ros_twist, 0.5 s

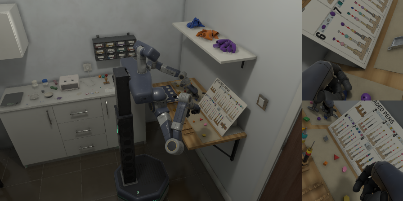R 321 -230 1067, 0 0 -100, 87 49 0, 13, tips 17 27 106, 18 66 108, 6 43 74, -10 40 66, -21 39 59. L 542 187 893, 0 0 -100, -77 64 0, 16, tips 17 -25 106, 17 -69 108, 7 -43 74, -10 -40 66, -22 -39 60. Base. Camera -297 -1358 2062, 23 79 -57, 96 -28 0

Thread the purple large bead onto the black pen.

right_twist: {linear: {x: 0.000, y: 0.000, z: 0.000}, angular: {x: 0.00, y: 0.00, z: 0.00}}
right_gripper: {position: 0.013}
right_thumb: {thumb_x: 0.000, thumb_y: 0.000, thumb_z: 0.000}
right_index: {index_x: 0.000, index_y: 0.000, index_z: 0.000}
right_middle: {middle_x: 0.000, middle_y: 0.000, middle_z: 0.000}
right_ring: {ring_x: 0.000, ring_y: 0.000, ring_z: 0.000}
right_little: {little_x: 0.000, little_y: 0.000, little_z: 0.000}
left_twist: {linear: {x: -0.005, y: -0.007, z: -0.014}, angular: {x: 0.01, y: 0.00, z: -0.01}}
left_gripper: {position: 0.016}
left_thumb: {thumb_x: 0.000, thumb_y: 0.000, thumb_z: 0.000}
left_index: {index_x: 0.000, index_y: 0.000, index_z: 0.000}
left_middle: {middle_x: 0.000, middle_y: 0.000, middle_z: 0.000}
left_ring: {ring_x: 0.000, ring_y: 0.000, ring_z: 0.000}
left_little: {little_x: 0.000, little_y: 0.000, little_z: 0.000}
cmd_vel: {linear: {x: 0.000, y: 0.000}, angular: {z: 0.000}}
